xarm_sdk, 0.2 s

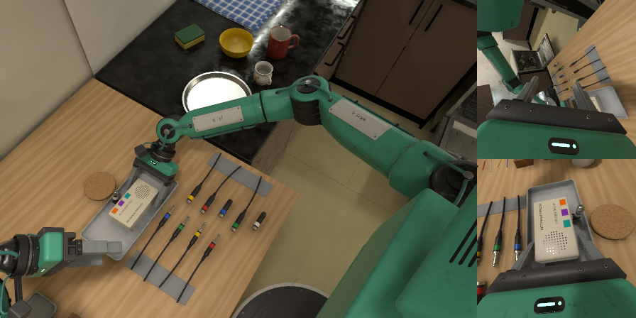R 667 27 23, -10 73 -67, 99 15 1, 88. L 514 212 294, -47 -64 -61, 41 45 -79, 73. Camera 244 223 999, 26 -41 -87, -77 -64 7
right.set_servo_cartesian([667.4, 26.6, 23.4, 179.1, -47.6, 99.2])
right.set_gripper_position(677)
left.set_servo_cartesian([514.0, 212.2, 293.7, -127.3, 3.1, 141.7])
left.set_gripper_position(561)

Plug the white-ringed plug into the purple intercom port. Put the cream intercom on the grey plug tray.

right.set_servo_cartesian([667.5, 24.1, 32.1, 179.3, -47.6, 99.1])
left.set_servo_cartesian([514.0, 212.1, 293.8, -127.3, 3.0, 141.7])
